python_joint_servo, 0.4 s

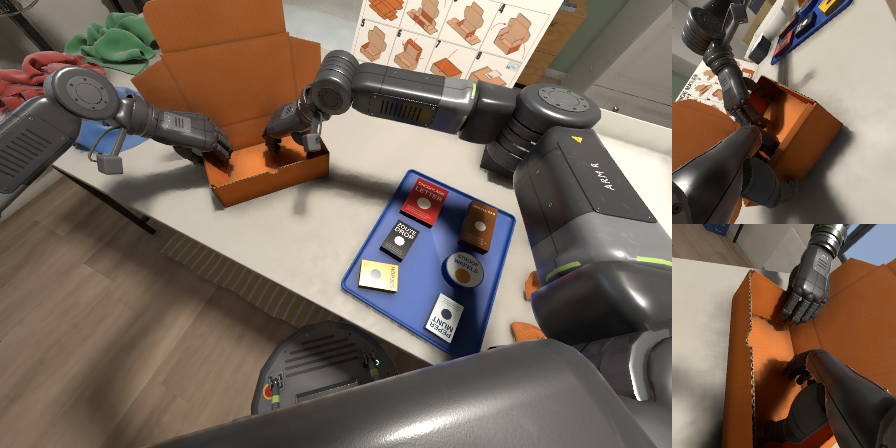R joints 92 29 -87 90 77 -52 -5, 579 -24 811, 15 -8 -99, 42 91 0, 67, tips 15 6 124, 21 88 126, 4 88 126, -13 89 122, -27 89 109. L joints 80 43 -68 85 99 -65 -61, 577 153 816, 24 -2 -97, 2 100 -1, 22, tips 15 -28 125, 21 -67 126, 4 -64 125, -13 -60 121, -27 -62 109. Torso joints 182. Base. Camera 146 -16 1244, 45 -14 -88, -22 -97 4
right.servo_j([1.605, 0.509, -1.524, 1.572, 1.337, -0.900, -0.091])
right.gripper.move(0.067)
right.move_thumb(0.015, 0.006, 0.124)
right.move_index(0.021, 0.088, 0.126)
right.move_middle(0.004, 0.088, 0.126)
right.move_ring(-0.013, 0.089, 0.122)
right.move_little(-0.027, 0.089, 0.109)
left.servo_j([1.400, 0.750, -1.185, 1.488, 1.733, -1.133, -1.068])
left.gripper.move(0.022)
left.move_thumb(0.015, -0.028, 0.125)
left.move_index(0.021, -0.067, 0.126)
left.move_middle(0.004, -0.064, 0.125)
left.move_ring(-0.013, -0.060, 0.121)
left.move_little(-0.027, -0.062, 0.109)
torso.move(0.182)
base.move(0.000, 0.000, 0.000)

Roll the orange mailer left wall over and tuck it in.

right.servo_j([1.558, 0.501, -1.540, 1.548, 1.301, -0.858, -0.099])
right.move_middle(0.004, 0.089, 0.126)
right.move_ring(-0.013, 0.090, 0.122)
right.move_little(-0.027, 0.091, 0.109)
left.servo_j([1.398, 0.744, -1.186, 1.476, 1.735, -1.134, -1.076])
left.gripper.move(0.020)
left.move_thumb(0.015, -0.029, 0.125)
left.move_index(0.021, -0.066, 0.125)
